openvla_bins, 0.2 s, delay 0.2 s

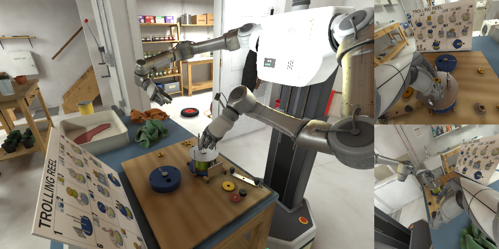R -84 -123 939, 84 51 18, -6 43 -90, 21, tips 15 24 122, 17 77 124, 7 47 80, -11 43 71. L 65 86 705, -31 73 61, 56 -38 73, 5, tips 17 -35 122, 18 -65 123, 7 -48 69, -11 -46 61. Base. Camera 498, -4 -90 -43

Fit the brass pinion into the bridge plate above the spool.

128 128 128 128 128 128 53 128 128 128 128 128 128 128 128 128 128 128 128 128 131 129 128 128 129 0 128 128 128 128 128 128 128 128 128 128 128 128 128 128 128
